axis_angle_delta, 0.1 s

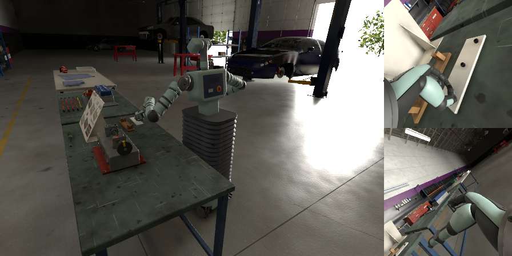R 403 -275 149, 21 98 -5, 98 -20 9, 81, tips 13 -10 103, 18 89 104, 3 90 105. L 411 391 20, 0 0 -100, -63 -78 0, 0, tips 15 -29 90, 16 -45 91, 6 -38 53. Base. Camera -1099 1230 666, 66 -64 -38, -69 -72 2

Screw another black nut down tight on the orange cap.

right position: 0.0 0.0 0.0
left position: 0.0 0.1 0.0; gripper: 0.0; thumb: 0.0 -0.4 -0.1; index: 0.1 0.5 -0.3; middle: 0.0 0.0 0.0
